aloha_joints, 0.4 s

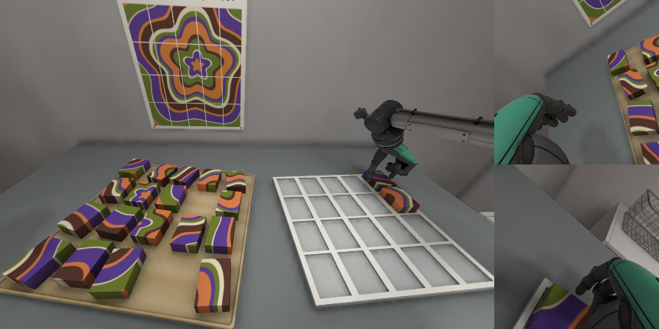R joints 126 61 -123 79 69 -93 109, 556 -521 50, 0 0 -100, -6 -100 0, 41, tips 15 8 124, 15 85 125, 6 44 71, -10 41 62, -22 39 57. L joints 126 92 -80 117 89 -87 26, 444 385 225, 0 0 -100, -100 -1 0, 96, tips 15 12 123, 21 -106 124, 4 -106 125, -13 -107 122, -28 -104 102. Torso joints 184. Base. Head -10 23. Camera 182 -16 386, 81 -16 -56, -17 -98 3
[2.199, 1.606, -1.403, 2.050, 1.551, -1.523, 0.454, 1.00, 0.015, 0.012, 0.123, 0.021, -0.106, 0.124, 0.004, -0.106, 0.125, -0.013, -0.107, 0.122, -0.028, -0.104, 0.102, 2.201, 1.060, -2.154, 1.375, 1.197, -1.617, 1.901, 0.43, 0.015, 0.008, 0.124, 0.015, 0.085, 0.125, 0.006, 0.044, 0.071, -0.010, 0.041, 0.062, -0.022, 0.039, 0.057, 0.184, 0.000, 0.000, 0.000, -0.174, 0.400]

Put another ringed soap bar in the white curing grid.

[2.199, 1.606, -1.403, 2.049, 1.551, -1.523, 0.454, 1.00, 0.015, 0.012, 0.123, 0.021, -0.106, 0.124, 0.004, -0.106, 0.125, -0.013, -0.107, 0.122, -0.028, -0.104, 0.102, 2.260, 1.071, -2.104, 1.501, 1.175, -1.644, 1.806, 0.43, 0.015, 0.008, 0.124, 0.015, 0.085, 0.125, 0.006, 0.044, 0.074, -0.010, 0.040, 0.065, -0.022, 0.039, 0.058, 0.184, 0.000, 0.000, 0.000, -0.175, 0.400]
